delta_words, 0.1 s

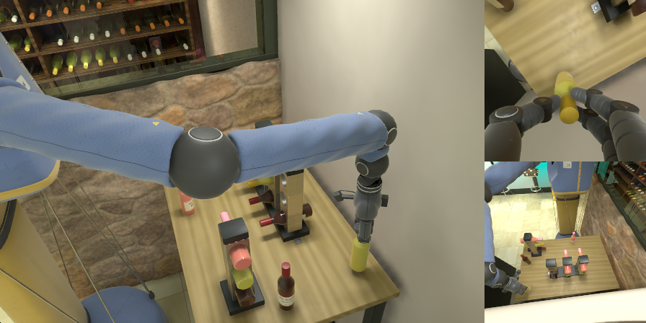R 281 831 707, 5 100 3, 28 -4 96, 10, tips 0 -17 176, 15 16 177, -15 16 178. Base. Camera 1010, -5 61 79, 100 8 0

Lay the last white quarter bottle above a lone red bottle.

R left 3 up 1 away 1 tipaway 1 cw 9 close 10t500518492i500486495m500485494 B500500500
